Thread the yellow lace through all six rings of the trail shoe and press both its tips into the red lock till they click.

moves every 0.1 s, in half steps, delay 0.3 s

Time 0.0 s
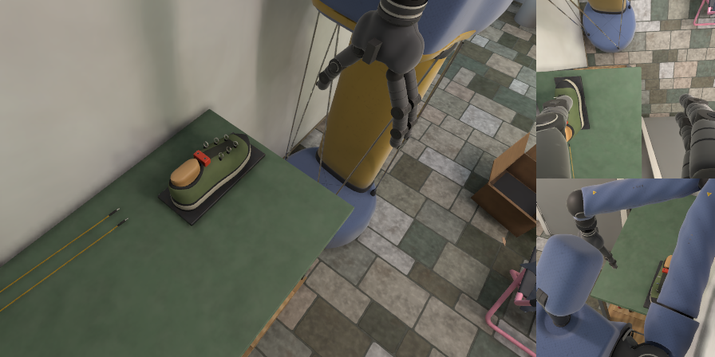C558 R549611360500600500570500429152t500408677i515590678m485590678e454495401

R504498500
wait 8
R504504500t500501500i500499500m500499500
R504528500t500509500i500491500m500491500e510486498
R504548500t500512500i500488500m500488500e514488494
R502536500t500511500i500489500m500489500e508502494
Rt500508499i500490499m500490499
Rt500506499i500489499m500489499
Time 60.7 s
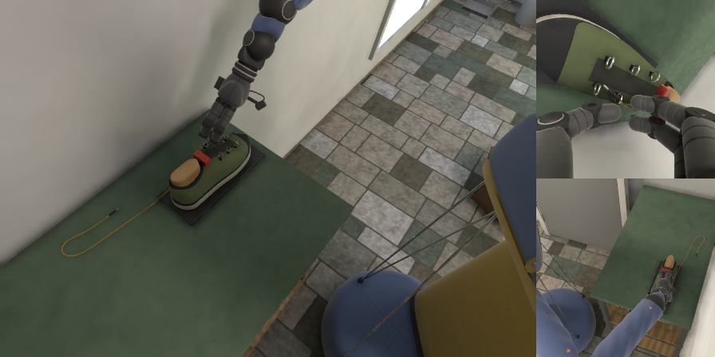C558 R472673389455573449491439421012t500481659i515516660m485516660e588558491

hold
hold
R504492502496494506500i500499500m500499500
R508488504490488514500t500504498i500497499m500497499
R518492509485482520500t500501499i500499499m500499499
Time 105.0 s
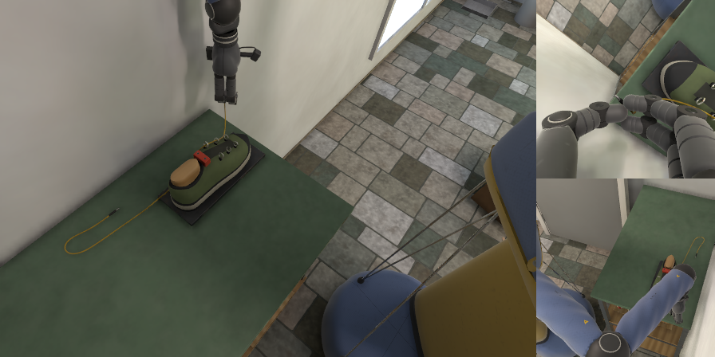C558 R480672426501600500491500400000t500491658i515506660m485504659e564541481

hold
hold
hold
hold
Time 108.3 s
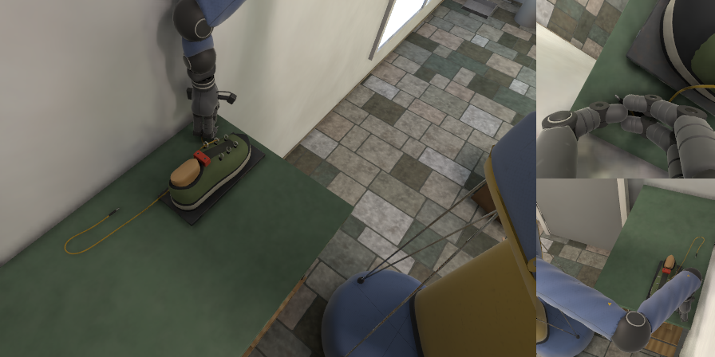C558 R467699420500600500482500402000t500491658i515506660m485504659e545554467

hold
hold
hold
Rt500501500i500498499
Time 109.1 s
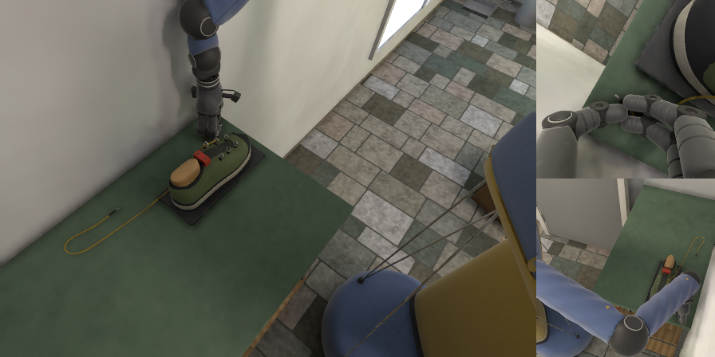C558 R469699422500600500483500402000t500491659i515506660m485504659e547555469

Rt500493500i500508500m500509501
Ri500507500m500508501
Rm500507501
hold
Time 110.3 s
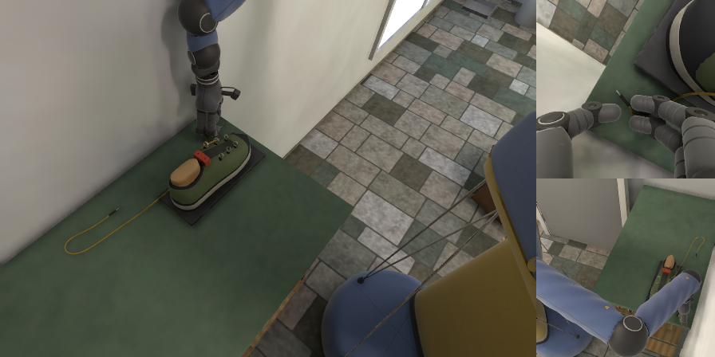C558 R469696421500600500484500401011t500482658i515516660m485516660e548554470

hold
hold
R504502500500504502500
R506510502500508502500
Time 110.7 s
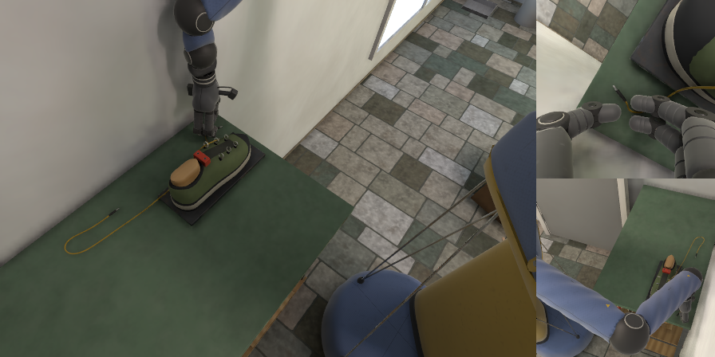C558 R467696420500600500484500401011t500482658i515516660m485516660e546553468

R506514500500506500500
R504514498
R502512498
R502510498
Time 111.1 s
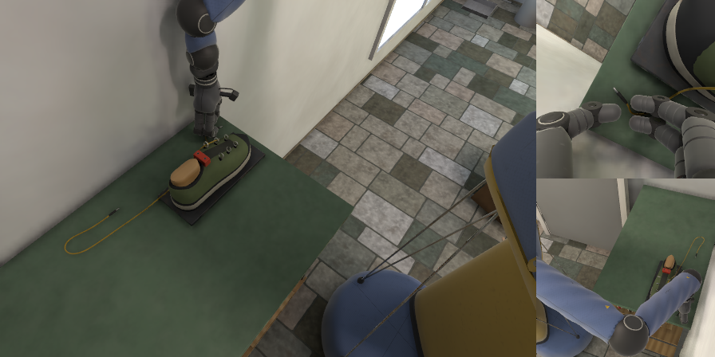C558 R468698421500600500481500402011t500482658i515516660m485516660e547554469

Rm500500501
hold
Rt500505500i500496500m500497501
hold
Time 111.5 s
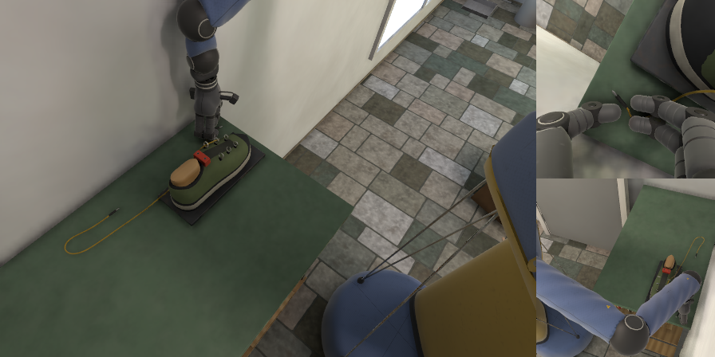C558 R468700421500600500481500402011t500482658i515516660m485515659e547556468

R504504500i500496500m500496501
Rt500503501i500496501m500497502
Rt500503501i500496501m500497502
Rt500503501i500496501m500497502
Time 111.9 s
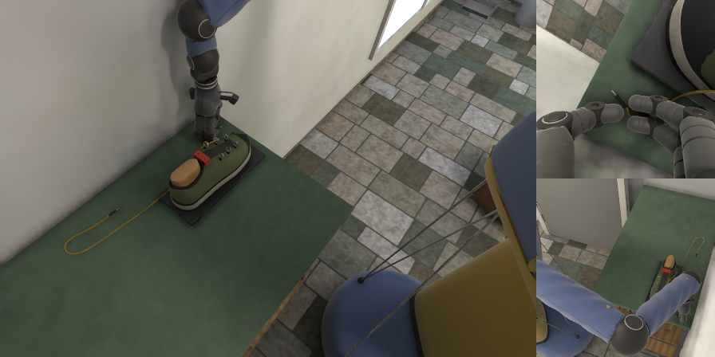C558 R468700421500600500481500402004t500486658i515513659m485513659e547556468

Rt500504500i500495500m500496501
Rt500504500i500495500m500496501
Rt500499500i500500501m500496501
Ri500501500m500496501
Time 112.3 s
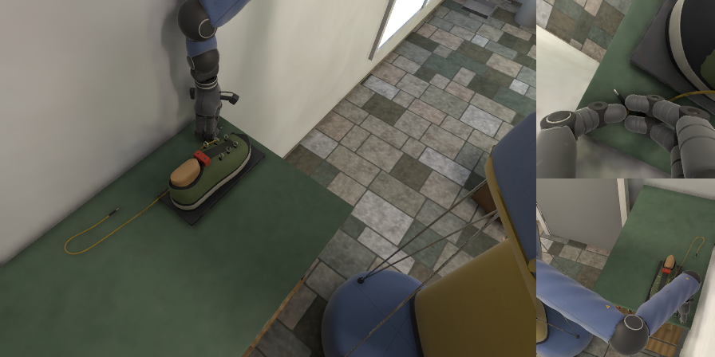C558 R468700421500600500481500402000t500490658i515508660m485509659e547556468

Rt500500499i500499500m500501501
Rt500503499i500497499m500500499
hold
hold
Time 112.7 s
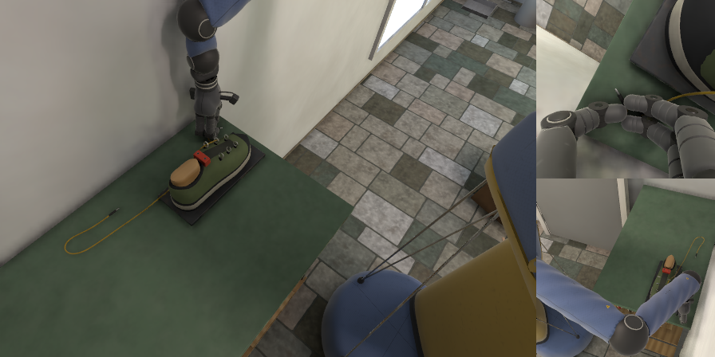C558 R468700421500600500481500402000t500490658i515507660m485505659e547556468

Rm500500501
hold
hold
R504494500
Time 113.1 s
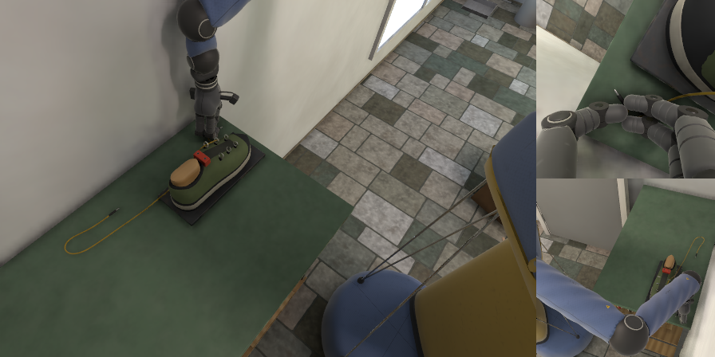C558 R468700421500600500480500402000t500491658i515507660m485506658e547556468

R504484500
R502474498m500499500e498488500
R502470498e498484500
R502478496
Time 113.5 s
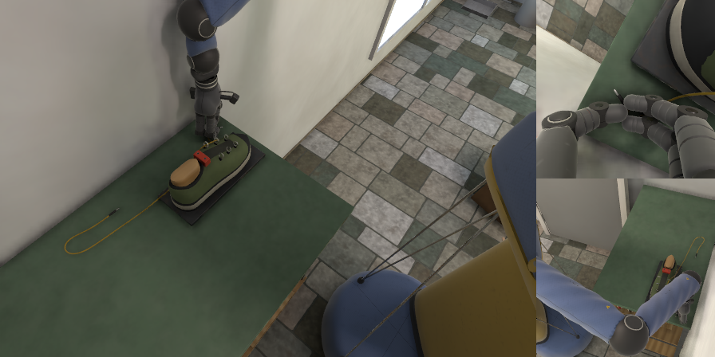C558 R468699421500600500480500402000t500491658i515507660m485506659e547556469

R502490498
hold
hold
R492490486
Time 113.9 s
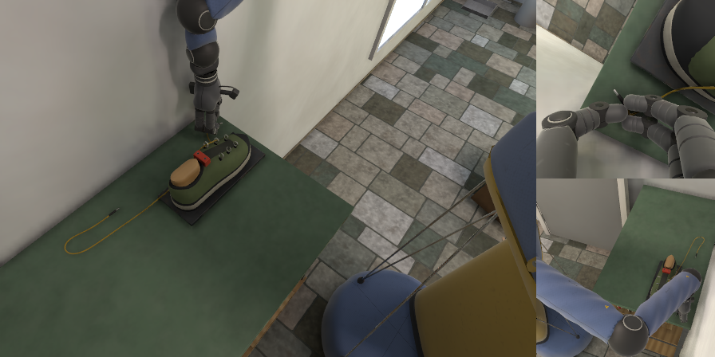C558 R468695421500600500481500402000t500491658i515507660m485506659e548553469

R483482469
R473476457
R468474449502498500500
R460472441
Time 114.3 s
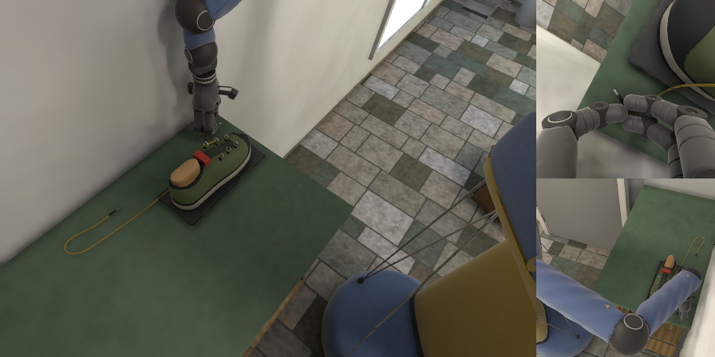C558 R467694419500600500481500402000t500491658i515507660m485506659e547553469

R454474435500498500500e446494450
R448474430500496500500
R450474432500496500500
R462470439498496502500
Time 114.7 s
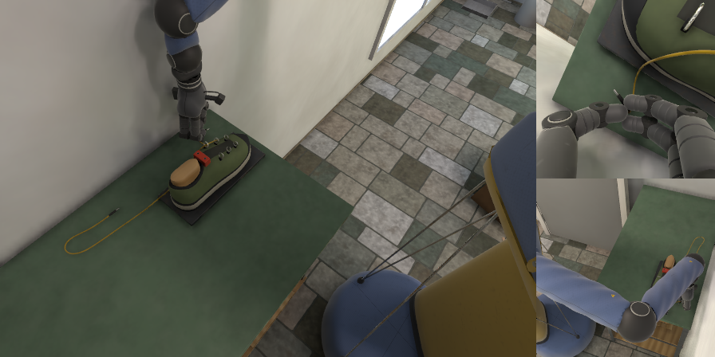C558 R458689408500600500482500402000t500491658i515507660m485506659e539551462

R474460449496496508500
R497448468489498518500
R517440485481500525500e572486574
R530438497477500529500
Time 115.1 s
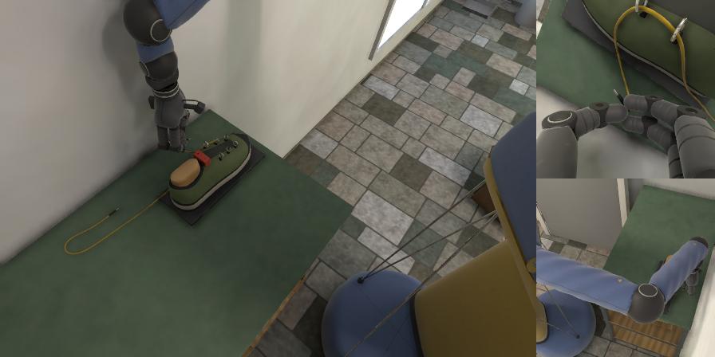C558 R448684394499600499484499401000t500491658i515507660m485506659e529550452

R534444497475500529500
R536464497475500529500
R538484501475500529500
R546496513475500527500
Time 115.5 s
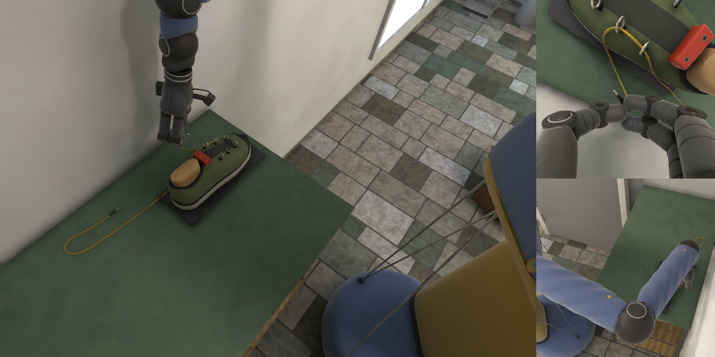C558 R451672391481597487487484402000t500491658i515507660m485506659e541546464

R555498524473500527500
R561500526473502529500
R561500522473502529500e630526552
R554500512475500527500e609520537
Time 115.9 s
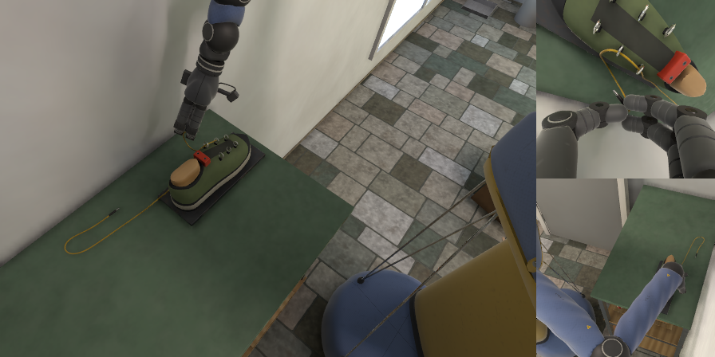C558 R459669392462588471492465407000t500491658i515507660m485506659e565551481

R544502501477500525500e587518527
R534506489485500518500
R525510483
R512508486
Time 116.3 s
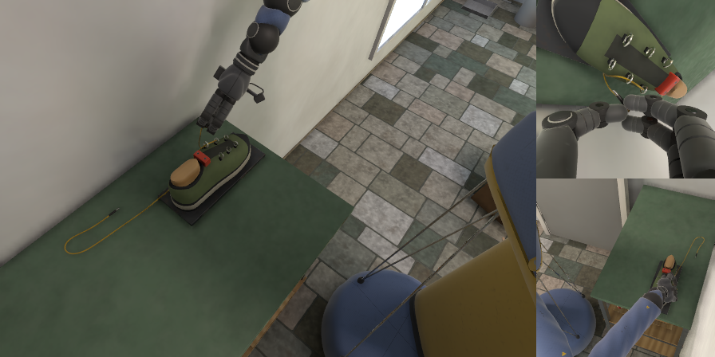C558 R470668395446572457499449414000t500491658i515507660m485506659e591557492

R508502494498500502500
hold
R504496500498500500500
hold
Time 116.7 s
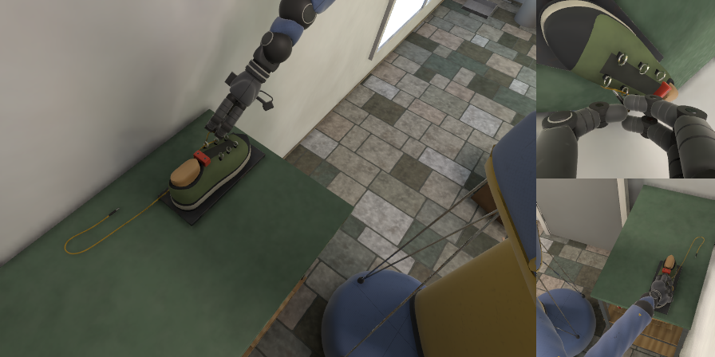C558 R474670393442567454502445417000t500491658i515507660m485506659e597559493

R500498498
hold
hold
hold
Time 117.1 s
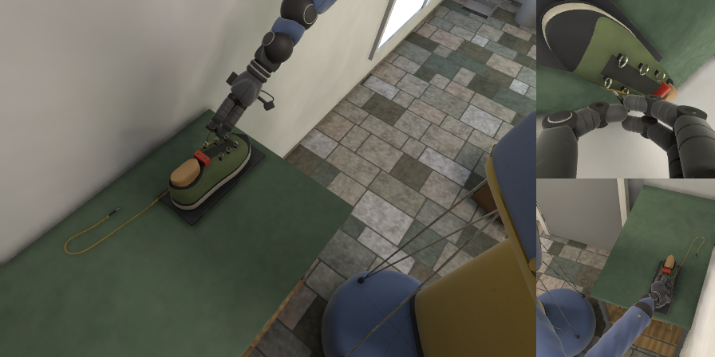C558 R474670393442567453502444417000t500491658i515507660m485506659e598559494

R506502502494500494500
R508506504488500490500
R510508504492498492500
R510508502
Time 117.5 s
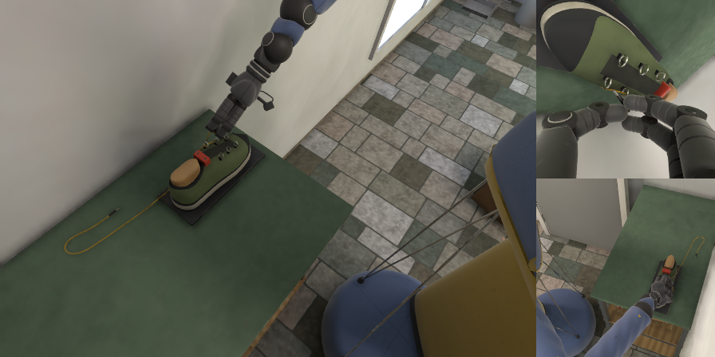C558 R474670393442567453502443418000t500491658i515507660m485506659e597559494

R510506500508502498500
R510504496518504501500
R506504492526504501500
R506504492532506501500
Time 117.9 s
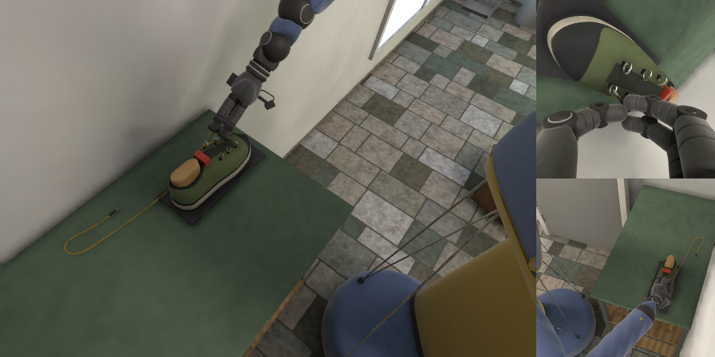C558 R476673394446568450499440420000t500491658i515507660m485506659e598559494

R506502494532508503500
R510502496528508505500
R512500502518512509500
R514500504508514512500e506502502
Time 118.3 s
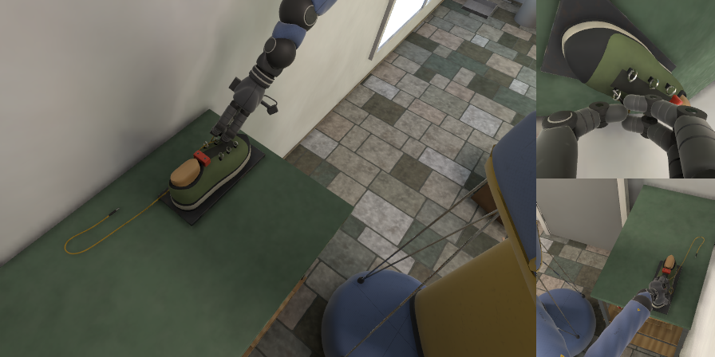C558 R477675394444575466496457410000t500491658i515507660m485506659e594559493

Re508502502
hold
hold
R504498498
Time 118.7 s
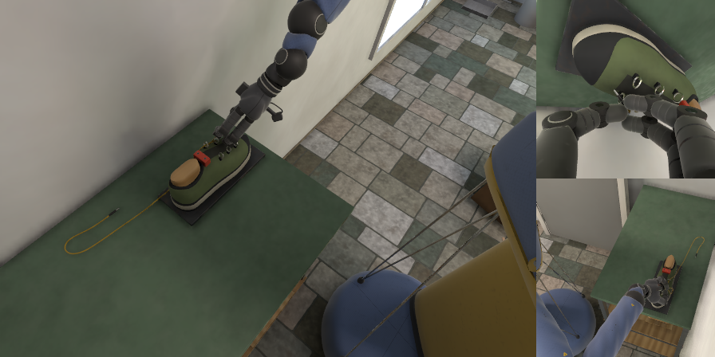C558 R479675395436574479491466406000t500491659i515507660m485506659e592560492

Ri500498499
Rt500501500i500499500
Rt500499500i500501500m500501500
Rt500497500i500502500m500502500
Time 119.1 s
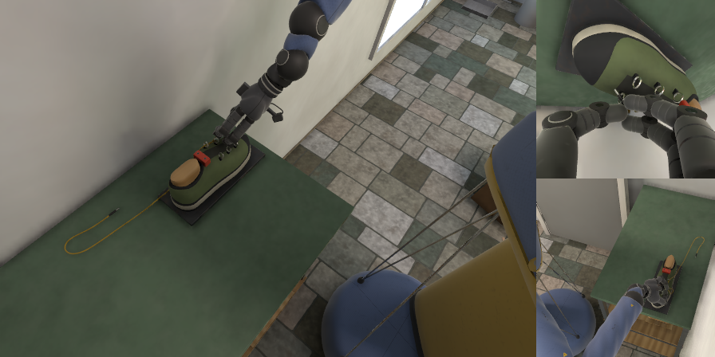C558 R479675395436574480491467406000t500491659i515507660m485506659e593560492

Rt500496500i500504500m500504500
Rt500495500i500505500m500505500
Rt500491501i500508500m500508501
Rt500491501
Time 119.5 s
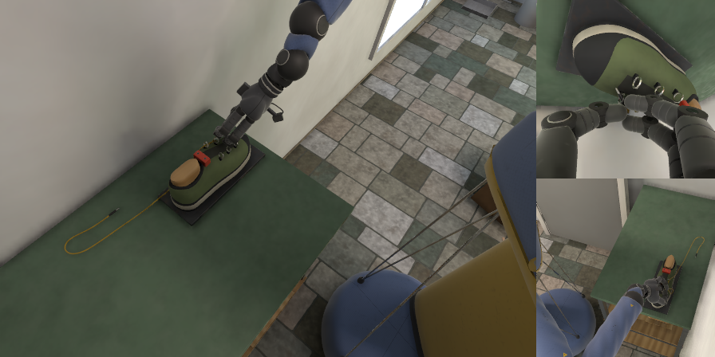C558 R479675395436574480491467406000t500490658i515508660m485507659e593560492

Rt500492501i500504500m500505501
Rt500496500
Rt500501499
Rt500503500i500501500
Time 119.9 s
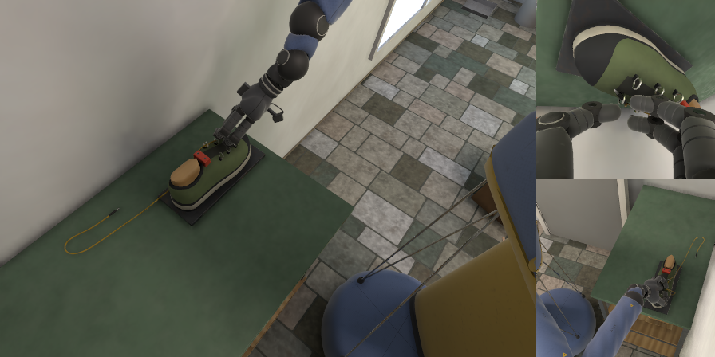C558 R479675395436574480491467406011t500481659i515515660m485514660e593560492

Rt500503500
Rt500502500
hold
hold
